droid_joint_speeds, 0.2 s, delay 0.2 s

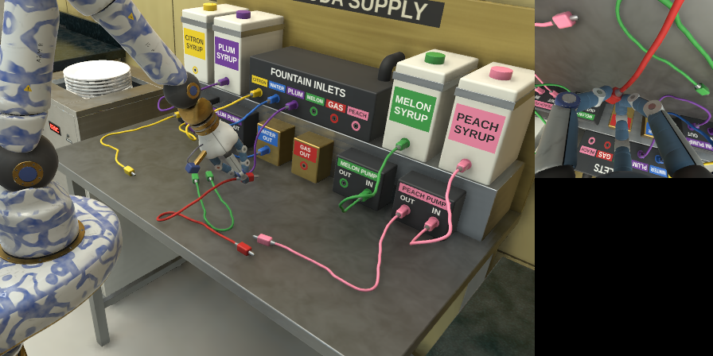R joints 17 8 0 136 -20 6 -62, 473 -135 109, 48 -18 -86, 41 91 4, 8, tips 0 -27 146, 0 0 144, -9 1 148. Torso joints 475. Base. Camera -230 -817 648, 66 57 -49, 67 -74 4

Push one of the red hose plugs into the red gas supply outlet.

[0.99, 0.88, 0.97, -0.59, -0.30, 0.10, -0.94, 0.79, 0.000, 0.000, 0.000, 0.000, 0.000, 0.000, 0.000, 0.000, 0.000, 0.000, 0.000, 0.000, 0.00]
